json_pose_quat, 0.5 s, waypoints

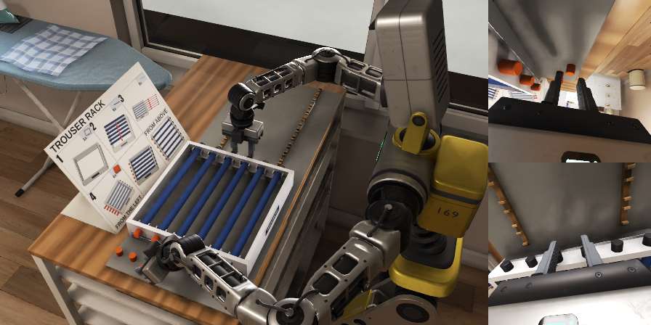R 503 -71 56, 0 0 -100, -100 1 0, 42. L 570 384 51, 68 -6 -73, 9 100 0, 28. Base. Camera 67 906 1063, 29 -65 -70, -92 -39 -2
{"right": {"position": [0.503, -0.071, 0.056], "rotation": [0.000, -0.705, 0.709, -0.001], "gripper": 0.042}, "left": {"position": [0.570, 0.384, 0.051], "rotation": [0.367, 0.042, 0.929, -0.016], "gripper": 0.028}, "base": [0.000, 0.000, 0.000]}

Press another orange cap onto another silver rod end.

{"right": {"position": [0.503, -0.069, 0.056], "rotation": [0.002, -0.706, 0.708, 0.000]}, "left": {"position": [0.582, 0.383, 0.028]}}
